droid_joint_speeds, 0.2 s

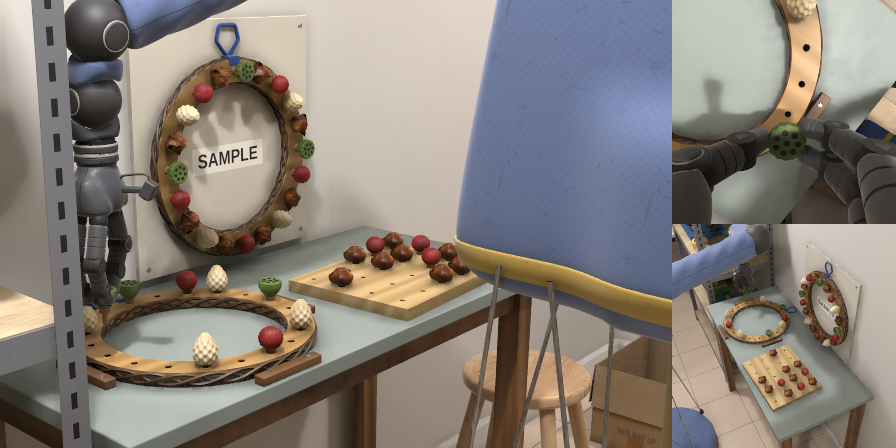R joints 98 -7 -110 85 -69 10 63, 678 278 123, -2 1 -100, -50 87 1, 26, tips 0 -24 176, 15 24 178, -15 24 178. Torso joints 732. Base. Camera -429 1027 546, 65 -72 -25, -74 -67 0

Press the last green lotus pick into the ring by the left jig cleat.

[-0.06, -0.06, -0.03, -0.10, 0.02, -0.02, -0.03, 0.93, 0.000, 0.000, 0.000, 0.000, 0.000, 0.000, 0.000, 0.000, 0.000, 0.001, 0.000, 0.000, 0.00]
